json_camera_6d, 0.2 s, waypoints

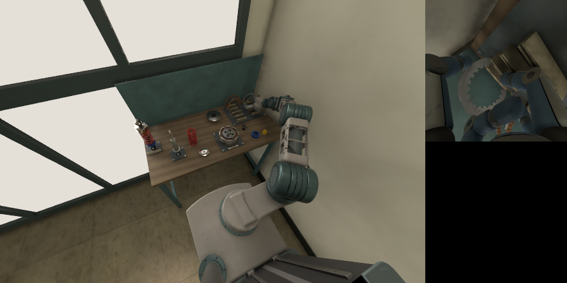R 303 -289 1066, -24 -26 94, -91 40 -13, 103, tips 0 -62 158, 22 0 158, 0 60 158, 24 0 98. Base. Camera 751, 0 -59 -81
{"arm": {"position": [0.303, -0.289, 1.066], "rotation": [0.338, 0.882, 0.329, -0.910, 0.395, -0.125], "gripper": 0.103, "thumb": [0.000, -0.062, 0.158], "index": [0.022, 0.000, 0.158], "middle": [0.000, 0.060, 0.158], "ring": [0.024, 0.000, 0.098]}, "base": [0.000, 0.000, 0.000]}

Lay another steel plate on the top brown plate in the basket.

{"arm": {"position": [0.301, -0.291, 1.069], "rotation": [0.334, 0.883, 0.329, -0.912, 0.391, -0.124], "gripper": 0.103, "thumb": [0.000, -0.062, 0.158], "index": [0.022, 0.000, 0.158], "middle": [0.000, 0.060, 0.158], "ring": [0.023, 0.000, 0.099]}, "base": [0.000, 0.000, 0.000]}
